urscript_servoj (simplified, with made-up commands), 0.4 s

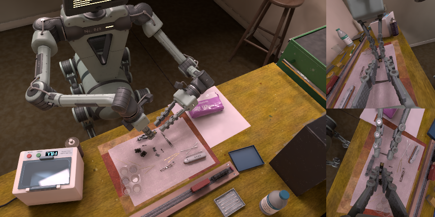R joints 87 14 -63 69 -92 94 -53, 648 37 78, 6 36 -93, 95 26 17, 8. L joints 42 32 -14 99 -90 76 -47, 628 94 84, 32 -87 -38, -95 -27 -18, 22. Torso joints 198. Camera 1095 -161 916, -52 28 -81, 39 92 7
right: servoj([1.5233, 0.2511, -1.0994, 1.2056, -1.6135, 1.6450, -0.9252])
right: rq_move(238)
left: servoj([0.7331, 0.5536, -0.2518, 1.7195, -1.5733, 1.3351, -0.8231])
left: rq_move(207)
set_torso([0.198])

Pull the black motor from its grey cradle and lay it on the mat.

right: servoj([1.5188, 0.2557, -1.0933, 1.2074, -1.6065, 1.6411, -0.9441])
right: rq_move(255)
left: servoj([0.7362, 0.5474, -0.2582, 1.7075, -1.5751, 1.3327, -0.8265])
